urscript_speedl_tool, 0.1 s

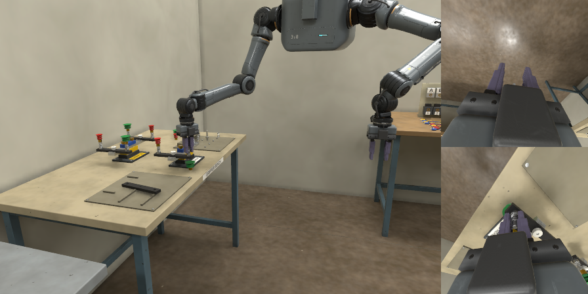R -163 440 1488, 0 100 0, -83 0 -55, 16. L 602 407 1215, 0 100 0, -96 0 29, 41. Base. Camera 544, -1 28 96, 100 3 0

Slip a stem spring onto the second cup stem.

speedl(in_tool([0.000, 0.000, 0.000, 0.00, 0.00, 0.00]), a=5) # right
rq_move(178) # right
speedl(in_tool([0.000, 0.000, 0.000, 0.00, 0.00, 0.00]), a=5) # left
rq_move(143) # left
set_base([0.000, 0.000, 0.00])
